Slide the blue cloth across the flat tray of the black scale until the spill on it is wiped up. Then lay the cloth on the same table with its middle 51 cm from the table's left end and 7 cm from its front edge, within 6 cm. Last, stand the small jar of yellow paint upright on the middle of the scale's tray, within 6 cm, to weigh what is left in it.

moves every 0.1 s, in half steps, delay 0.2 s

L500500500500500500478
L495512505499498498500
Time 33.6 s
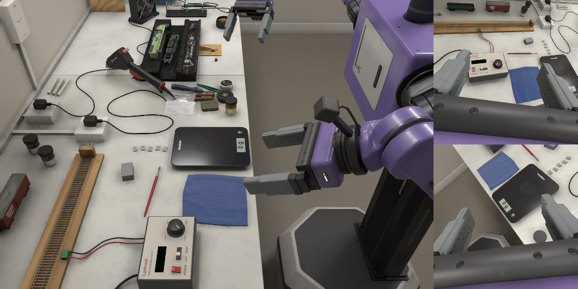C541 R516620496470558424413517547094e596602590 L513607362418547533535496593094e620636329

L486530516499496496500
L471558530497494495500
L458582546496492491500
L451600558495490489500
L448608570495490489500
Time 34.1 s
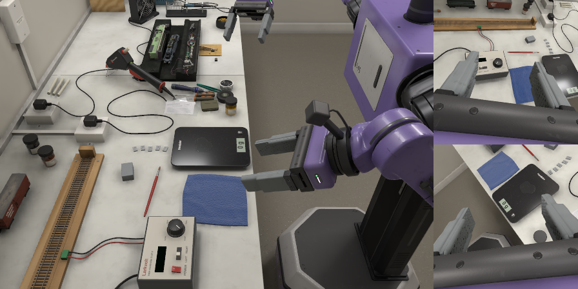C541 R516620495470558424413516547094e596602590 L510612364418548531533496594072e620636329

L450610575495488489500
L456610582495488489500
L461608587495488489500
L468608591495490489500
L475608593495490489500
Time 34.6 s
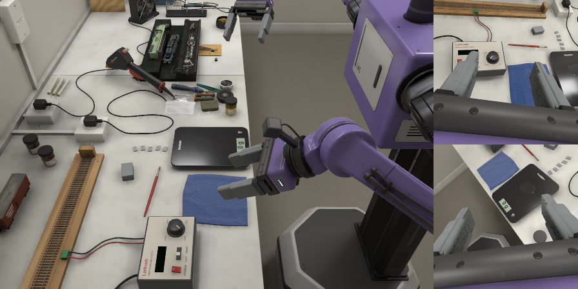C541 R516620496470558424413516547094e596602590 L501632377420555523526497596072e616629326

L481608594495490489500
L490610594493488489500
L495610592493488489500
L501606589495490489500
L506600583497492490500
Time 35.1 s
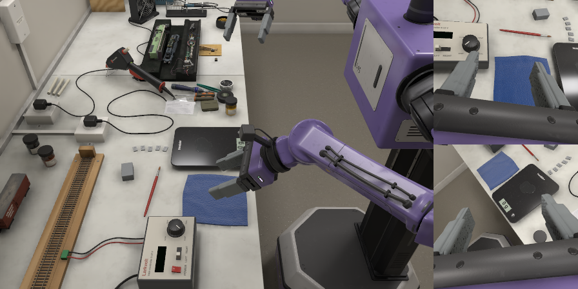C541 R516620495470558424413516547094e596602590 L497652394423562516519499598072e597610322

L509586572
L510570560
L507548542
L505528526
hold
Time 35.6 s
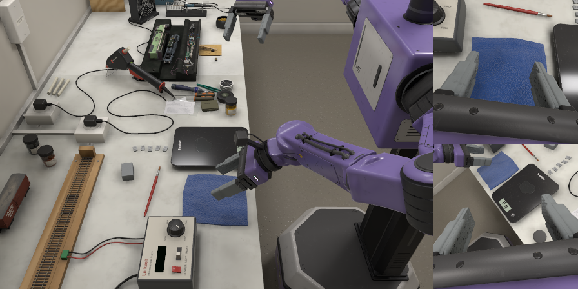C541 R516620496470558424413516547094e596602590 L498669408426566511514500599072e569593333

hold
hold
hold
L494514500
L486528502
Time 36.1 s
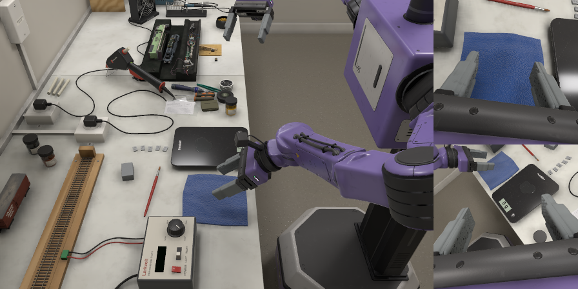C541 R516620496470558424413516547094e596602590 L498671410425566511514500599072e564594336

L480548503
L477558506498500501500
L481558505
L486548504
L494536502
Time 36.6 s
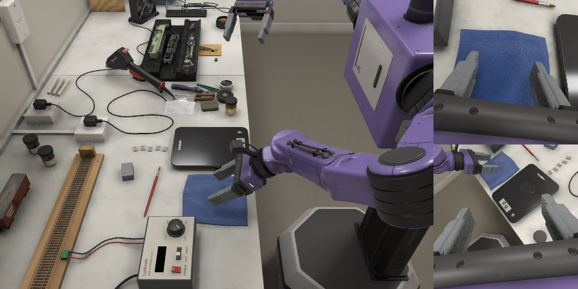C541 R516620496470558424413516547094e596602590 L495678411425566511514500599072e561596338

L498524501
hold
hold
hold
hold
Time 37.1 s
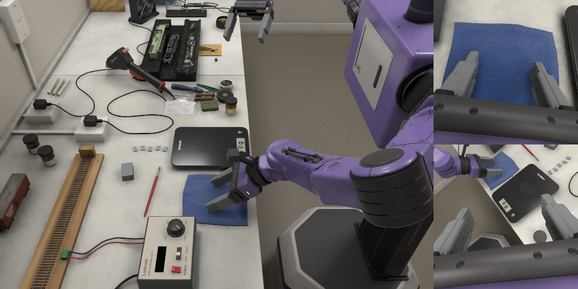C541 R516620496470558424413516547094e596602590 L494684411425566510514500599072e557599341

L500502500
L500506500
L500508500
L500510500
L500500500
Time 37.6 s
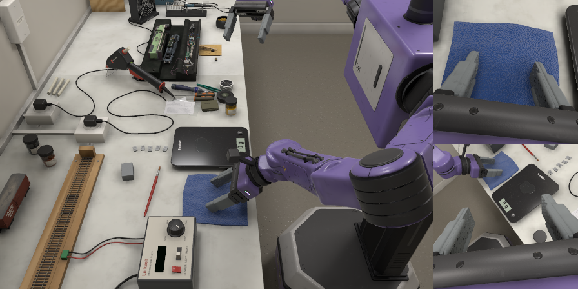C541 R516620496470558424413516547094e596602590 L494684411425566510514500599072e556599341

hold
hold
hold
hold
hold
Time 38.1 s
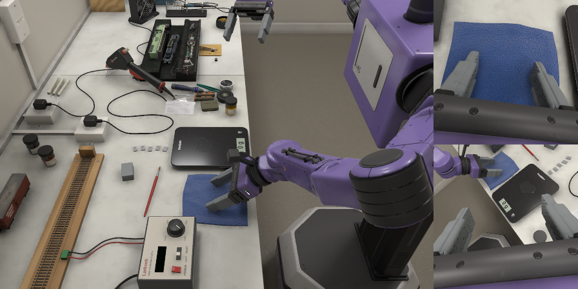C541 R516620496470558424413517547094e596602590 L494684411425566511514500599072e556599341

L500502500
L500504500
hold
hold
hold
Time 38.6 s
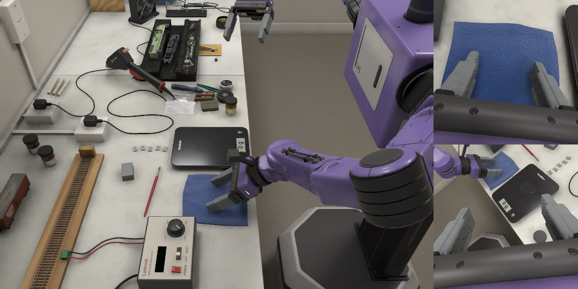C541 R516620496470558424413516547094e596602590 L494684411425566510514500599072e556599341

L499504498499500498490
L499504498499500498490
L499504498499500498490
L499504498500500500490
L499504498500500500490
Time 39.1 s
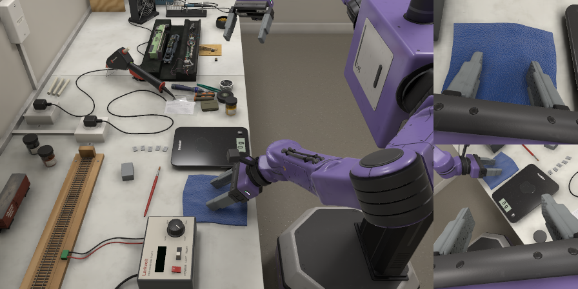C541 R516620496470558424413516547094e596602590 L494684411425566511514500599055e556599341

L499506498500500500490
L499504498500500500490
L499504498499500498490
L499506498499500498490
L499504498499500498490
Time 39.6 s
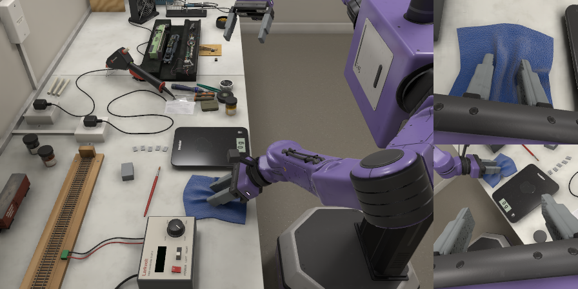C541 R516620496470558424413516547094e596602590 L494684411425565511515500599033e557599340

L499504498500500500490
L499504498500500500490
L500506500500498500492
L500506500499498498493
L500504500499498498495
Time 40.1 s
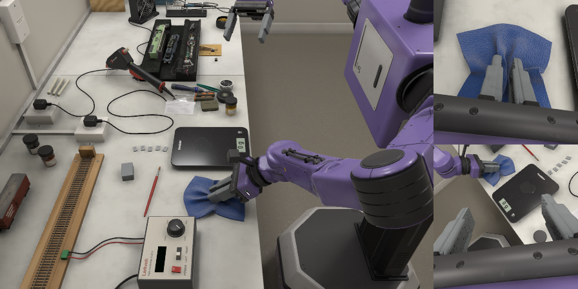C541 R516620496470558424413516547094e596602590 L494684411425565511515500599010e557599340

L499504498499500498495
hold
hold
hold
L500480500
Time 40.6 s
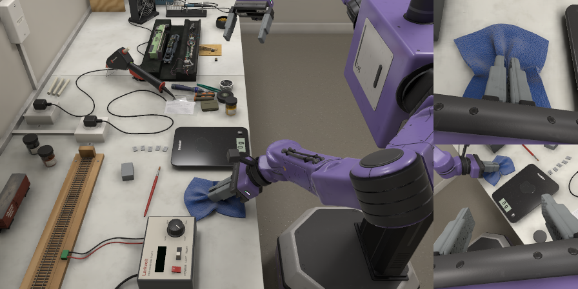C541 R516620496470558424413516547094e596602590 L494684411425566511514500599008e556599341

L498454501
L497416511500508500500
L491388529501516502500
L481396567501528504500
L469422603501534504500
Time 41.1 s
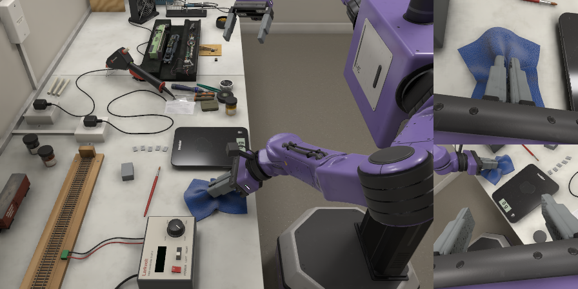C541 R516620495470558424413517547094e596602590 L494677412426566512516500599008e558596339

L459456635501538504500
L455482651503540503500
L457512650503538503500
L462540638503534503500
L473564602503524503500
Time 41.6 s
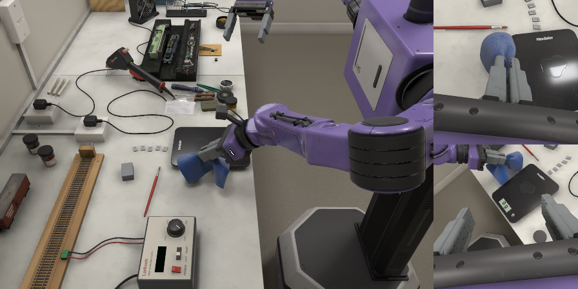C541 R516620496470558424413517547094e596602590 L488665432429564527536501593008e554589346

L483576562
L494570531
L499554511
L501534502
hold
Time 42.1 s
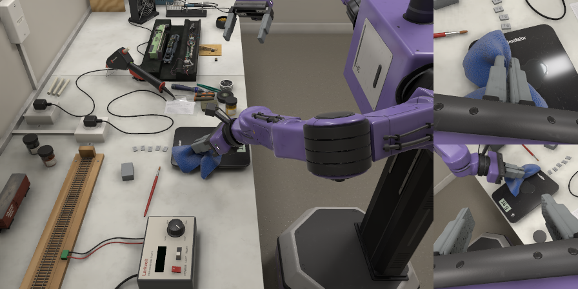C541 R516620496470558424413516547094e596602590 L483676448432563537548500588008e542596359

hold
L502510499
hold
hold
L502508501
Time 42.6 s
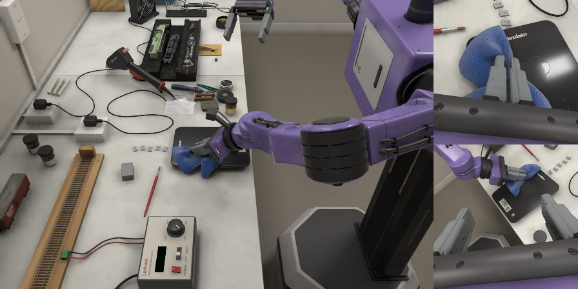C541 R516620496470558424413516547094e596602590 L483678448431562537548500588008e541599359

L503508510
L502506524
L503506543
L501504560
L502504572
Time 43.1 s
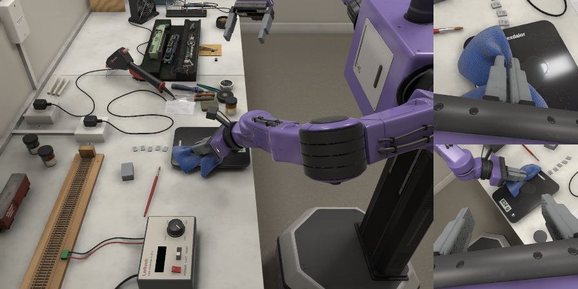C541 R516620495470558424413516547094e596602590 L483678449431562537548500588008e541599360

L502504576
L502504578
L504504578
L510504576
L516504570
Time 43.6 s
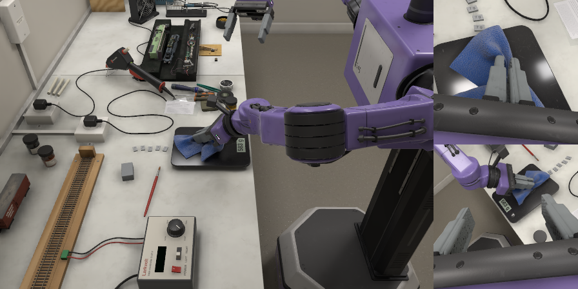C541 R516620496470558424413516547094e596602590 L484678462431563537548500588008e536599371

L522504536
L526504497
L520504459
L514504436
L505504424
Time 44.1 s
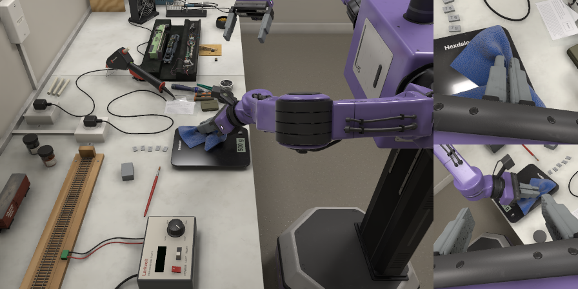C541 R516620496470558424413516547094e596602590 L487678470431562537548500588008e534600379

L501504419
L499504419
L499504419
L499504428
L500504438
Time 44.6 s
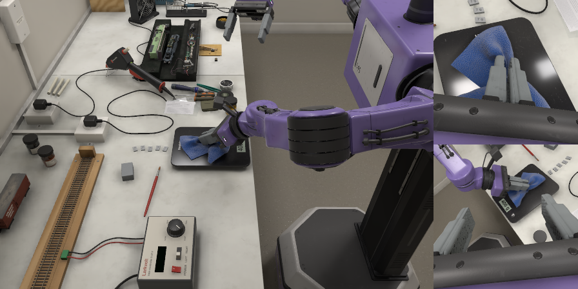C541 R516620496470558424413516547094e596602590 L488678457432562538548500588008e537599368

L499504457
hold
hold
hold
hold
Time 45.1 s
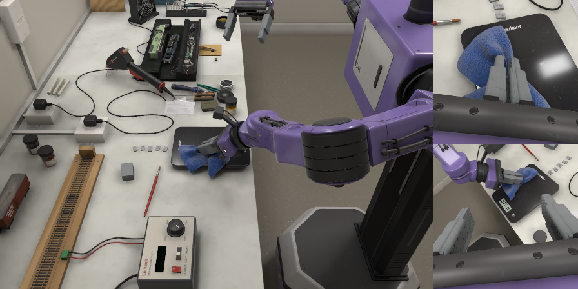C541 R516620496470558424413516547094e596602590 L488678448432562538548500588008e542599359

L501480498
L502458491
L504432468499496498500
L509420442499492498500
L517436407499486498500
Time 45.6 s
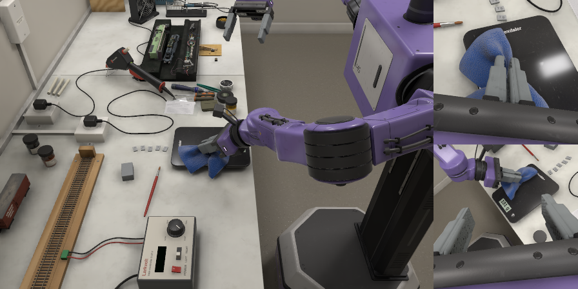C541 R516620496470558424413517547094e596602590 L488675448432563537548500588008e542597358

L523462382499480496500
L526486365499476496500
L527498358499474496500
L528502354499474496500
L530504354497474497500
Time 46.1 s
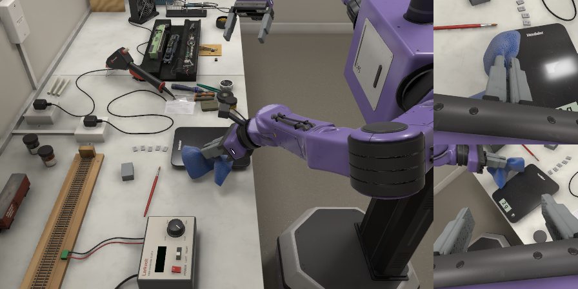C541 R516620496470558424413517547094e596602590 L491666429429564530539500592008e554591345

L529506352497474497500
L531508353497474497500
L530512354499474496500
L529520360499476496500
L526544386499482496500
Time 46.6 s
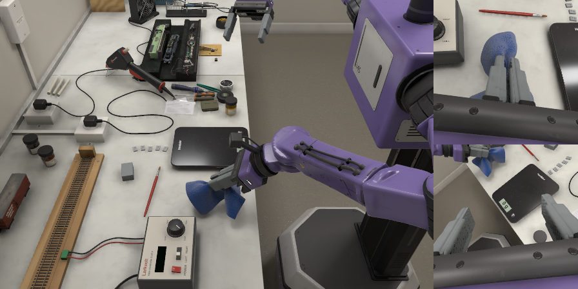C541 R516620496470558424413517547094e596602590 L496666402427566518524500597008e575596329

L521566414
L515580446499494498500
L509580471
L503564487
L503548497
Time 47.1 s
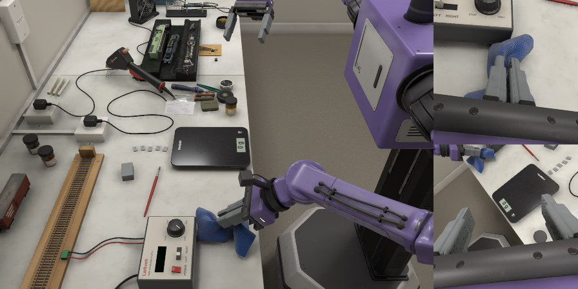C541 R516620495470558424413516547094e596602590 L499675384426567511515500599008e597612322

L502528499
hold
L500506500
hold
hold
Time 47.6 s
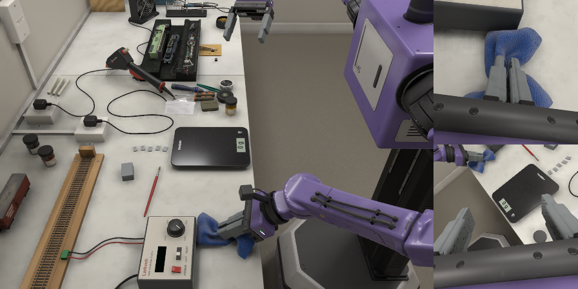C541 R516620496470558424413516547094e596602590 L500683383426567511515500599008e593609323

hold
L502502499500500500540
L502502499500500500540
L500502500500500500540
L500500500500500500529
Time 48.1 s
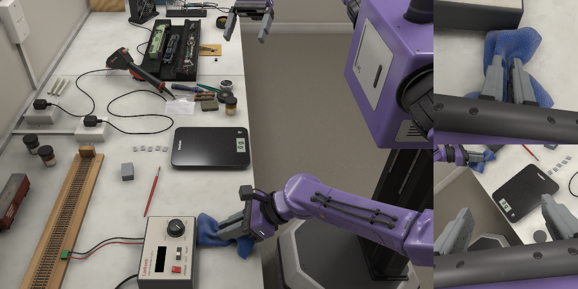C541 R516620496470558424413516547094e596602590 L500683383426567511515500599028e592609323

hold
hold
hold
hold
hold
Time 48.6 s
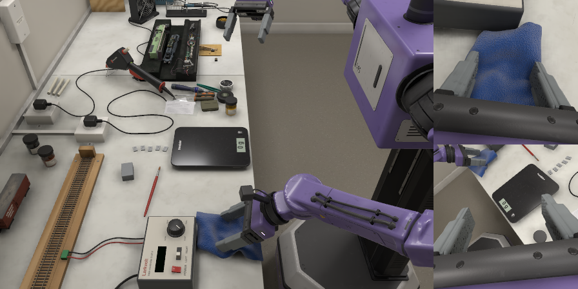C541 R516620496470558424413516547094e596602590 L500683383426567511515500599072e593609323

hold
hold
hold
hold
hold
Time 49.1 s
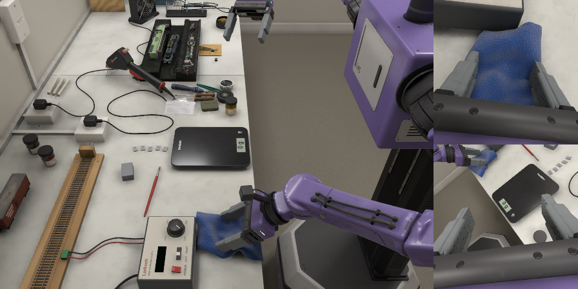C541 R516620496470558424413516547094e596602590 L500683383426567511515500599072e593609323

hold
hold
hold
hold
hold
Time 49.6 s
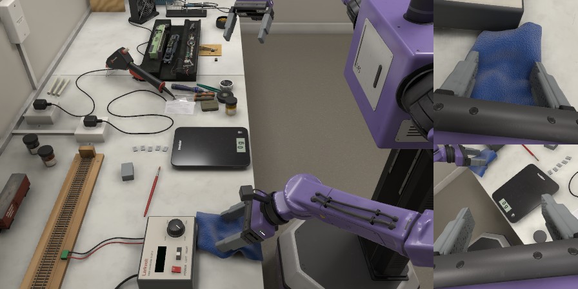C541 R516620496470558424413516547094e596602590 L500683383426567511515500599072e593609323

hold
hold
hold
hold
hold
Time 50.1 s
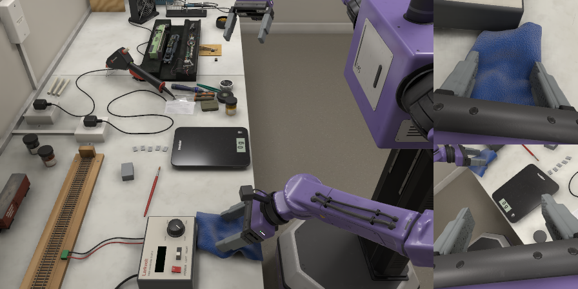C541 R516620496470558424413516547094e596602590 L500683383426567511515500599072e593609323

hold
hold
hold
hold
hold
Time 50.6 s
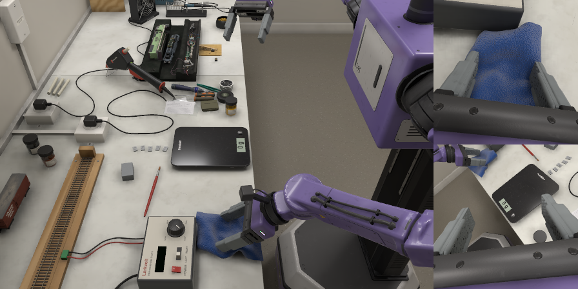C541 R516620496470558424413516547094e596602590 L500683383426567511515500599072e593609323

hold
hold
hold
hold
hold
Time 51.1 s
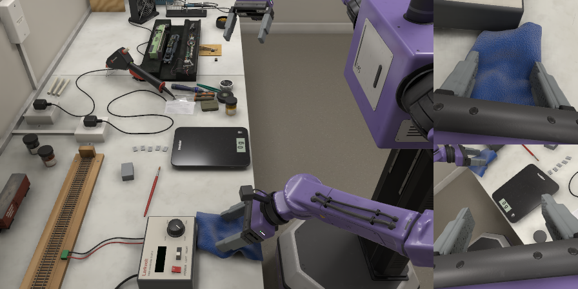C541 R516620496470558424413516547094e596602590 L500683383426567511515500599072e593609323

hold
hold
hold
hold
hold
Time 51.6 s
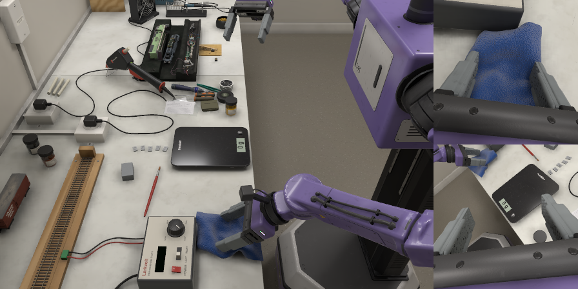C541 R516620496470558424413516547094e596602590 L500683383426567511515500599072e593609323

hold
hold
hold
hold
hold
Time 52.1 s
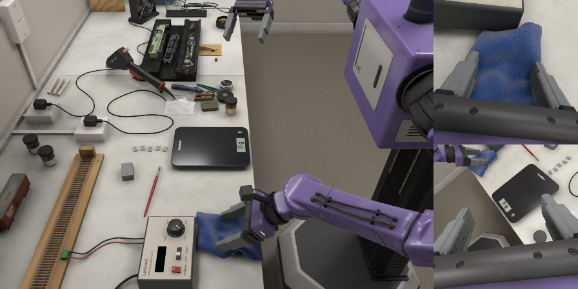C541 R516620496470558424413516547094e596602590 L500683383426567511515500599072e593609323

hold
hold
hold
hold
hold
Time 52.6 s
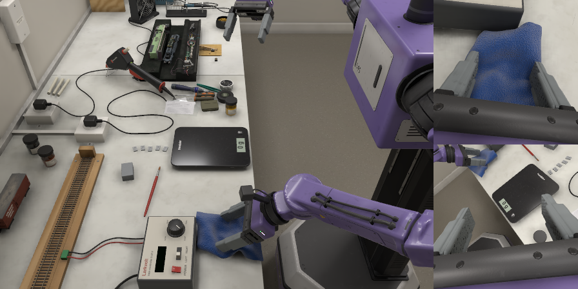C541 R516620496470558424413516547094e596602590 L500683383426567511515500599072e593609323

hold
L500498500
L499484498
L499464498
L501436498
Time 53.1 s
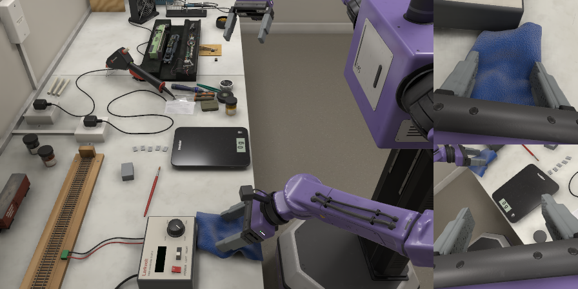C541 R516620496470558424413516547094e596602590 L500683383426567511515500599072e593609323

L503412497
L507396494500500500500
L511392493
L510402491
L510418491
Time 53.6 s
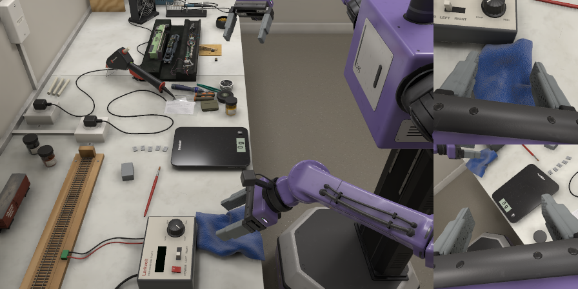C541 R516620496470558424413516547094e596602590 L500670382426567510514500599072e602616322

L507446494
L503470497
hold
hold
hold
